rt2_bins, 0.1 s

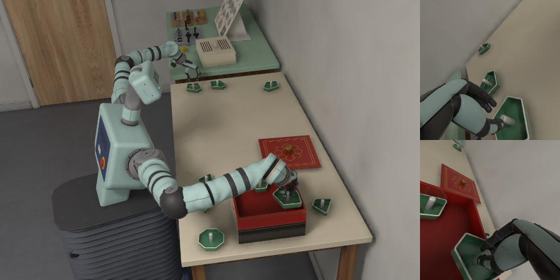R 517 -495 959, 4 3 -100, 92 40 4, 5, tips 13 28 105, 18 46 106, 3 46 105. L 558 603 866, 0 0 -100, -97 22 0, 22, tips 12 -22 104, 18 -57 105, 4 -56 106. Base. Camera -26 -1419 1924, 25 78 -57, 93 -35 -7

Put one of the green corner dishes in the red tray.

0 128 128 119 128 128 128 255 128 128 128 128 128 128 128 128 128 128 128 128 128 128 128 187 128 128 128 128 128 128 128 128 128 128 128 128
